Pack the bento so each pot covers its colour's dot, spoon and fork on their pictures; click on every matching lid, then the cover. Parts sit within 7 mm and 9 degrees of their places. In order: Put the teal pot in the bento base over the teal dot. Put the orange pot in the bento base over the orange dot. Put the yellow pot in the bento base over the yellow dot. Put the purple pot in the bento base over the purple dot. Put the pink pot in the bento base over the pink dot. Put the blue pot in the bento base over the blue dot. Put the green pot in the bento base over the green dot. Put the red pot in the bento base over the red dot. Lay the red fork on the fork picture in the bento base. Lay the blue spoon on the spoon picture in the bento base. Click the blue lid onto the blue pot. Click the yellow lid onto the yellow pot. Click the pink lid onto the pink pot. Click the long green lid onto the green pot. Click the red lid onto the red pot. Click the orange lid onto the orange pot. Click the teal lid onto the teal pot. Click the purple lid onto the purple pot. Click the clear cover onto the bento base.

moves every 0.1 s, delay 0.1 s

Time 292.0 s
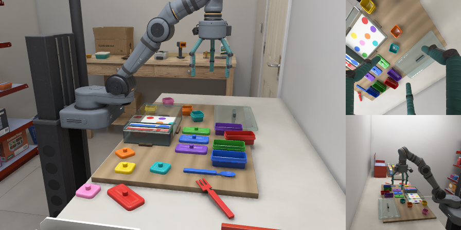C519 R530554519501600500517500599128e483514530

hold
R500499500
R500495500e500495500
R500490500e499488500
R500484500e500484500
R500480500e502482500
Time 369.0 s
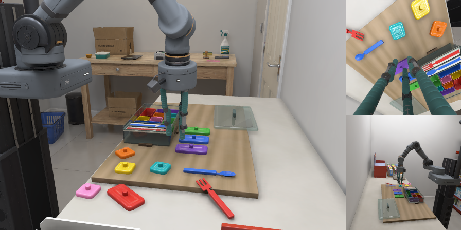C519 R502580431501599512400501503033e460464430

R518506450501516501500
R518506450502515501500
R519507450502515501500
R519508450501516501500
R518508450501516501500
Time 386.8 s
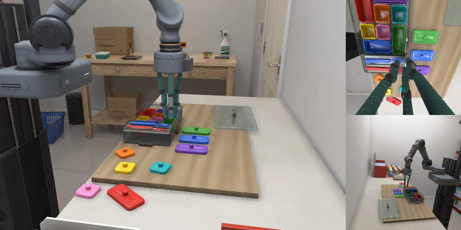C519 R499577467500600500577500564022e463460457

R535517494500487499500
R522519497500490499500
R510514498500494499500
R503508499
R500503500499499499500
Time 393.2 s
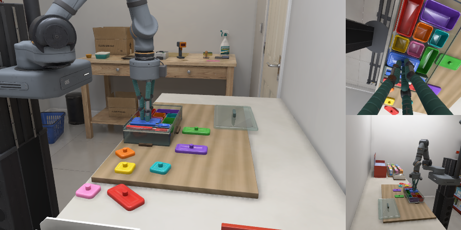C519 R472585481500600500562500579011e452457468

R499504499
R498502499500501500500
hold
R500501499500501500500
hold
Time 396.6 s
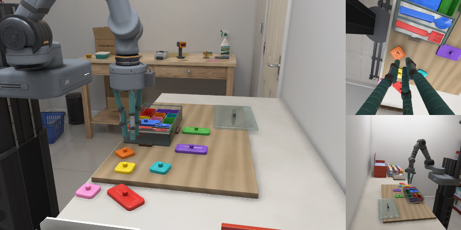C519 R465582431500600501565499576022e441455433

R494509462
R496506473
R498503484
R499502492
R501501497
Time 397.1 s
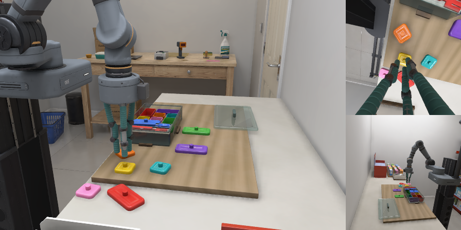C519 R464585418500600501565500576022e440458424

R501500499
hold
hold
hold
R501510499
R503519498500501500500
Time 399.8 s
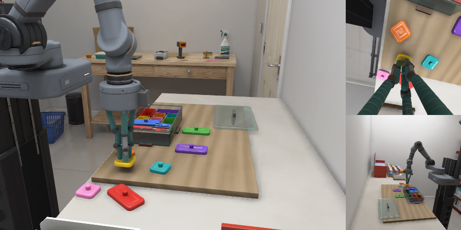C519 R465585419501600500565499576011e441458425

R504472538
R505480546
R505487549501499501500e496492528
R505491551e495497526
R504494552
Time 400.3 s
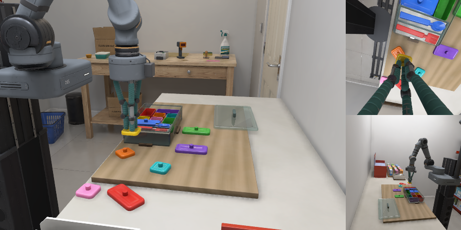C519 R467575444500600499565500576011e436451441

R504497552501499500500
R505500552
R506501552
R505502549
R504502546
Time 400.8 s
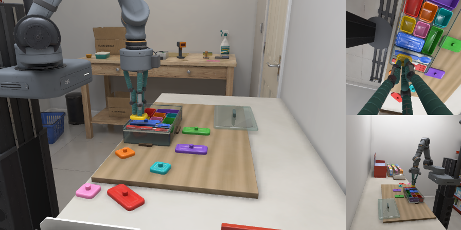C519 R468574469500600499564500577011e439451454

R503502536501499500500
R503502526
R501502515
R501501508
hold
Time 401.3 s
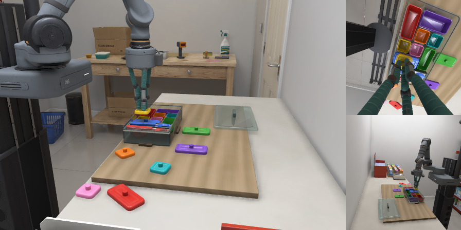C519 R469575484500600500563500577011e443452465

hold
hold
hold
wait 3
R499500507
R499501514
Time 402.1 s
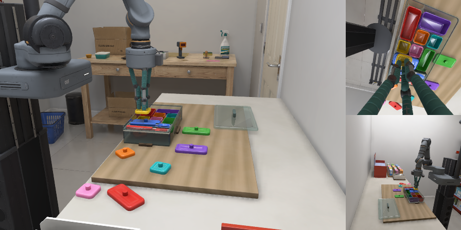C519 R469575485500600500563500577011e443452465

R499503519500499500500
R499505520
R499506515
R499506509
R499508504
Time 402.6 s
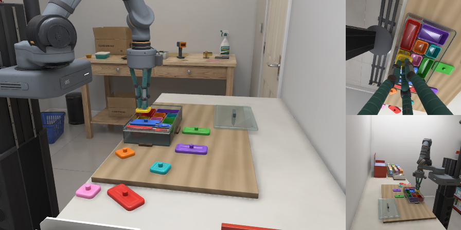C519 R469577493500600500563500578011e445454472

R500510501
R500510500
R499509500
R499508500
R500508500
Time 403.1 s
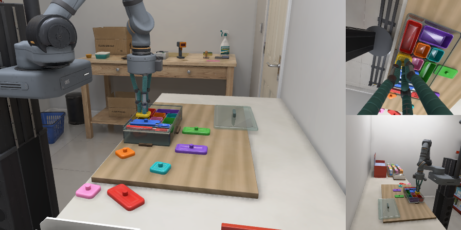C519 R468583494500600500563500578012e447458475

R500507500
R500505500
R499503499
R498502498
hold
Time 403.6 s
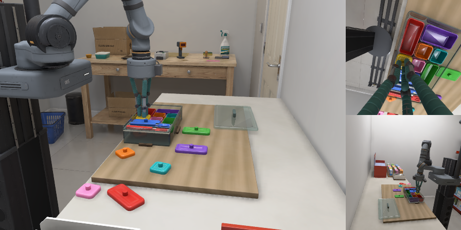C519 R468585494500600500563500578012e448459476

R499501499
hold
hold
R500505500
R500509500e502507502
R500510500
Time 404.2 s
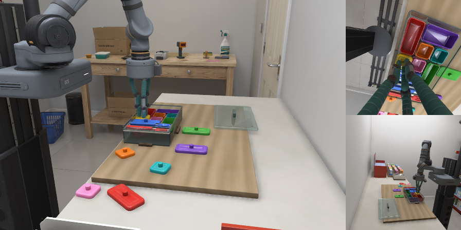C519 R468585494500600500563499578012e448459476

R500509499
R500505499
R500501499
hold
hold
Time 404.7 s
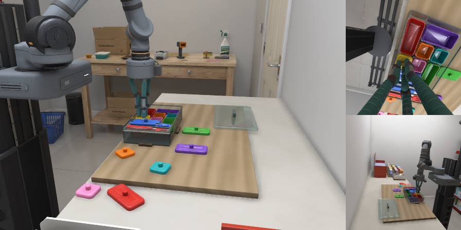C519 R468586494500600501563499578011e448460475

R499499500
R499498500500500500510
R500499500500499500506
hold
R500500500500500500500
R500498500
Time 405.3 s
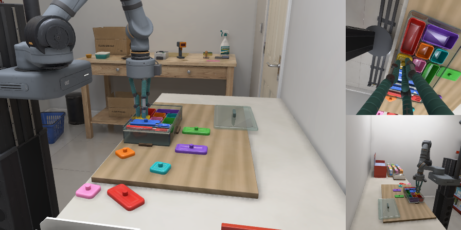C519 R468585494500600500562499578018e448459475

R499488498
R498478492500500500504
R494479476
R490486459
R488493450
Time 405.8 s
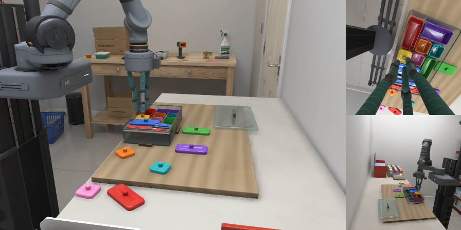C519 R466578487501600501562499578022e441453465

R487499448e483495467
R487503448e484501468
R486504448e483503469
R487506448499499500500e483503470
R488507448e486504471
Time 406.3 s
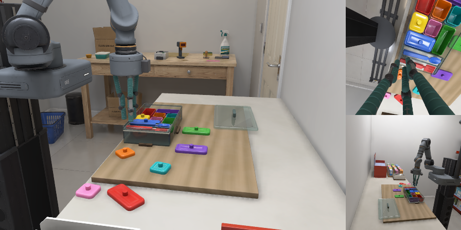C519 R460578458501600501562499578022e432452447

R488508448e488506471
R488508449e491506471
R487509449e494507471
R488509449e493508469
R488510448
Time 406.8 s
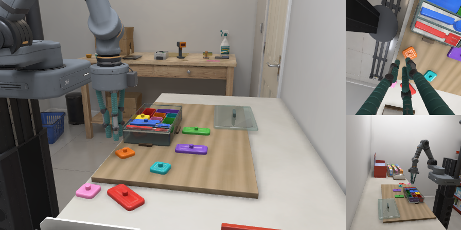C519 R453582430500600501562499579022e428456430

R488510448499499500500
R488510450
R489509453
R491508462
R494506473
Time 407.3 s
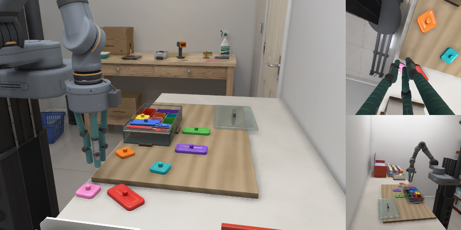C519 R448587405500600501561499579022e425460415

R497503484
R499501492
R500501496
hold
hold
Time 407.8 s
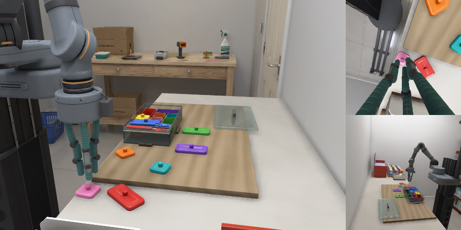C519 R446589396500600500561500579022e424462410

hold
hold
hold
R499509500
R497518499
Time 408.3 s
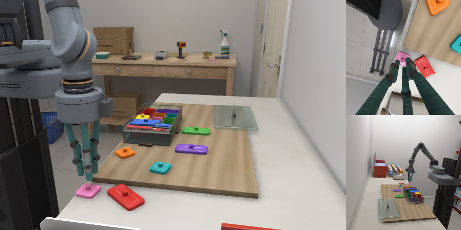C519 R446589396500600500561500579022e424462410

R498520498
R500516499500499500500
R500510500
R500505500
R500502500
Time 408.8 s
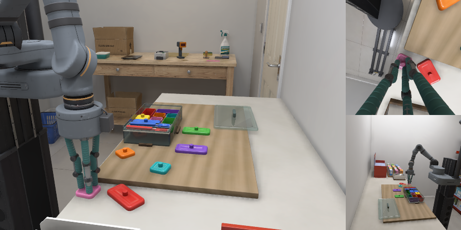C519 R445598396500600500560500580022e428469406

hold
hold
R500501500500500500478
hold
hold
R500500500
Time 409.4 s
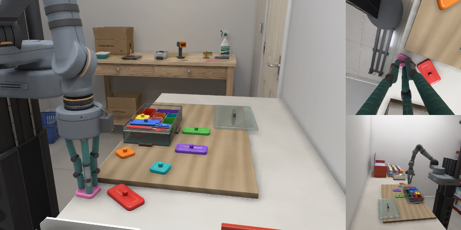C519 R445598396500600500560500580014e428469406

R500500500
hold
hold
hold
hold
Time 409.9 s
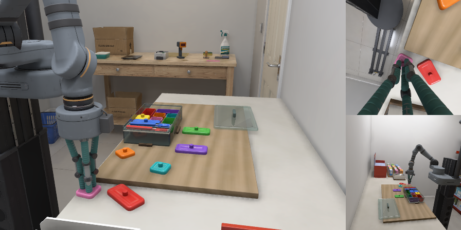C519 R445598396500600500560500580011e428469406

hold
R500487501
R502474504
R507466515500499500500
R512465526500498501500
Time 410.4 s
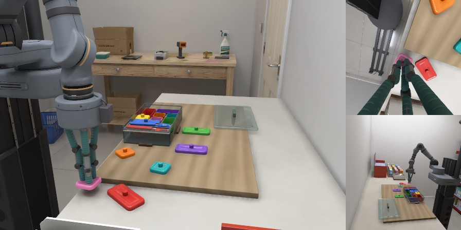C519 R447589399501600500560500580011e425461411

R517470536500497501500
R520477543501497501500
R521483547501497501500
R522488548501497500500
R523491549
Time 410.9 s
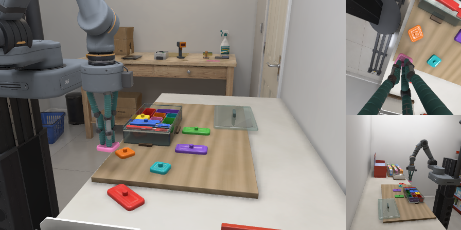C519 R456577422500600499555501583011e426452428

R523494549501498500500
R523496548501497500500
R523497549501497500500e514504524
R522498549501497500500
R522499549
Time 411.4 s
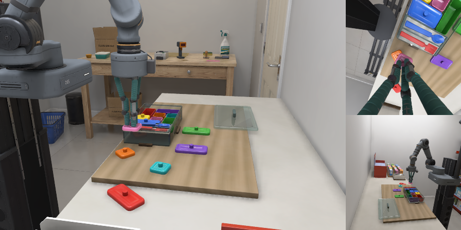C519 R467574446499600499552501585011e433452440

R523500549501498500500
R523502549500497500500
R522502547500497499500
R520502544501498499500
R516501536501498499500
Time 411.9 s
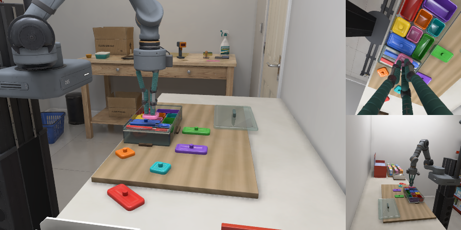C519 R479575475500600499548501588011e445456458

R512501526
R508501515501499500500
R504501507
hold
R500500500
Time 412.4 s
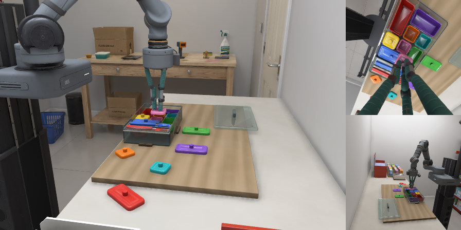C519 R483575483500600500546500589011e449458463

R500500500
hold
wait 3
R498501507
R496503514
R495505519
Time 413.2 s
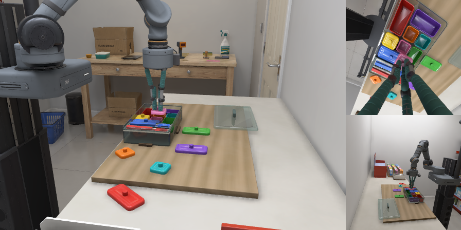C519 R483575484500600500547500589011e449458464

R494507520
R496508515
R498507508
R499509503
R500510500
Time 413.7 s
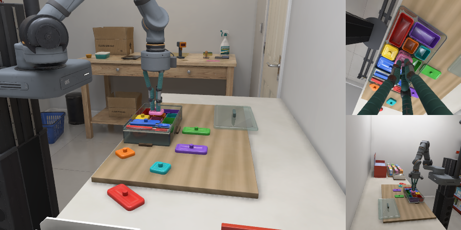C519 R480579492500600500546500589011e450460470

R500511500
R500511500
R500509500
R500506500
R499503499
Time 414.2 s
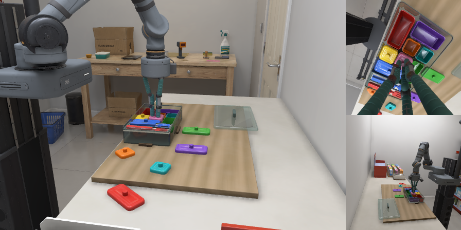C519 R480585492500600500546500589011e452464472

R498501499
R498501499
hold
hold
R500506499
R500509499
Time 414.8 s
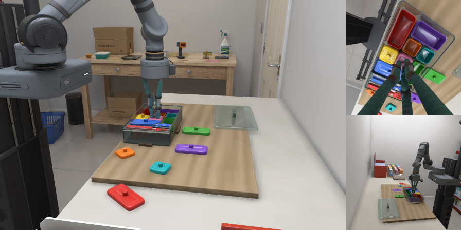C519 R480585492500600500546500589011e452464472

R500510499
R500509499
R499505499
R499501499
hold
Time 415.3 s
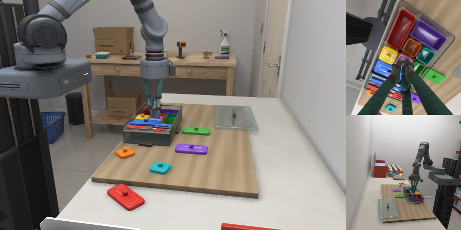C519 R480586492500600501546499589011e452464472

hold
R500499500
R500499500500500500510
R500499500500500500506
hold
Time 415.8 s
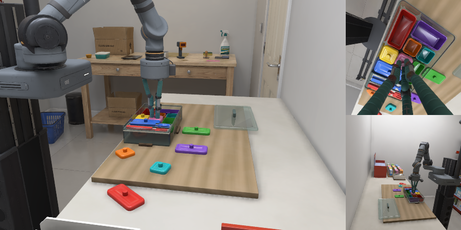C519 R480585492500600500546500589013e452464471

hold
R501498500
R504489499
R509480498500500500505
R524480494500501500500
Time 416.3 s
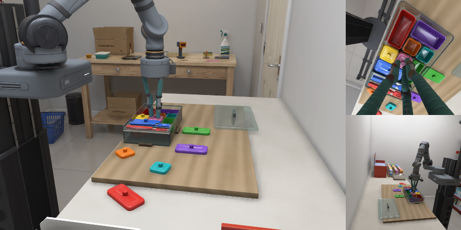C519 R481582492500600500547500589018e451461470

R540486491e516505491
R549493489
R551500488499501500500
R549507488
R544512489
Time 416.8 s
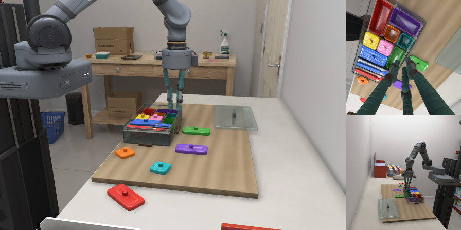C519 R504577487499600500548500588023e465467467

R532516492500501499500
R519518495
R509514498
R503508500
hold
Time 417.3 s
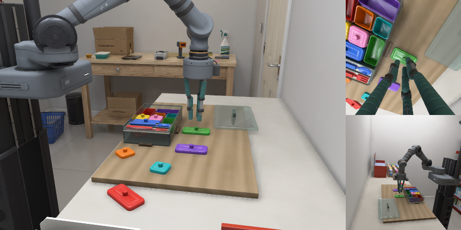C519 R516585484499600500549500587023e473475468

hold
hold
hold
hold
R500510500
R500519500
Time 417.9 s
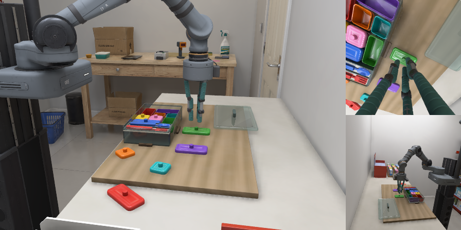C519 R516585484500600500549500587023e473476468

R501521500
R501516500
R500510500
R500505500
R500502500
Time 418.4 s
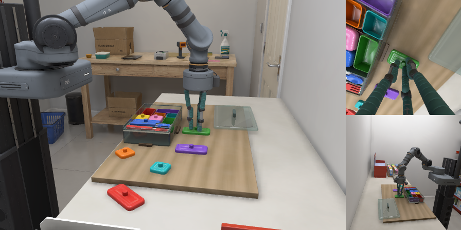C519 R516594484500600500549500587023e476480469

R500501500500500500490
R500501500500500500490
R500502500500500500490
R499501500500500500484
hold
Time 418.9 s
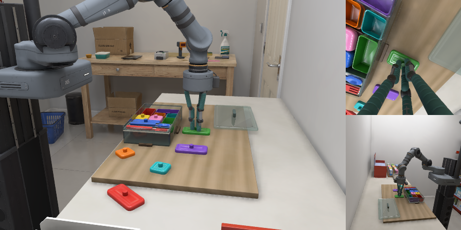C519 R516594484500600500549500587013e476480469

hold
hold
hold
hold
hold
